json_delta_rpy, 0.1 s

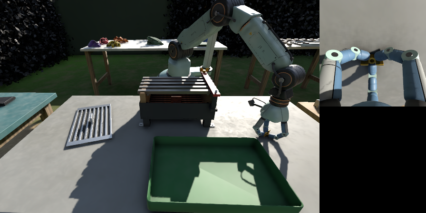R 514 254 2, -1 1 -100, -3 100 1, 14, tips 0 -15 133, 12 6 132, -15 8 133. Base. Camera 996 -228 451, -86 8 -50, 10 99 -2

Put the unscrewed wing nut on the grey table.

{"arm": {"grip": 0.27, "thumb": {"thumb_x": 0.0, "thumb_y": -13.8, "thumb_z": 0.1}, "index": {"index_x": 13.7, "index_y": 7.3, "index_z": 0.0}, "middle": {"middle_x": -10.8, "middle_y": 7.2, "middle_z": 0.0}}}
